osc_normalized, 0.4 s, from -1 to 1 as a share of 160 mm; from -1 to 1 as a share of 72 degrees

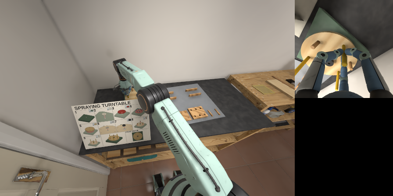R 625 280 126, 2 -1 -100, 97 23 1, 6, tips 0 -10 146, 9 6 146, -10 6 146. Base. Camera 51 199 692, 66 -10 -74, -14 -99 0

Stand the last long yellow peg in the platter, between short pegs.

[0.000, 0.001, -0.020, 0.000, 0.000, 0.000, 1.00, 0.000, -0.042, 0.023, 0.048, 0.036, 0.043, -0.061, 0.027, 0.044, 0.000, 0.000, 0.000]
